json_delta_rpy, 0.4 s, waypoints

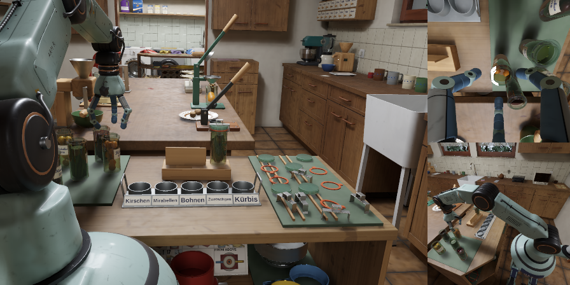R -50 -657 174, 0 -1 -100, 87 -50 1, 70, tips 0 -43 146, 37 21 147, -37 21 147. Base. Camera -261 451 465, -10 -95 -30, -100 9 3

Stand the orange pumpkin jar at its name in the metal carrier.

{"arm": {"position": {"x": 7.4, "y": -5.2, "z": -47.6}, "rotation": {"roll": -0.5, "pitch": 0.4, "yaw": 0.0}, "thumb": {"thumb_x": 0.0, "thumb_y": -0.8, "thumb_z": -0.6}, "index": {"index_x": 0.1, "index_y": -0.1, "index_z": -0.4}, "middle": {"middle_x": -0.1, "middle_y": -0.2, "middle_z": -0.4}}, "base": {"forward": 0.1, "left": 0.0, "turn_left": 0.0}}
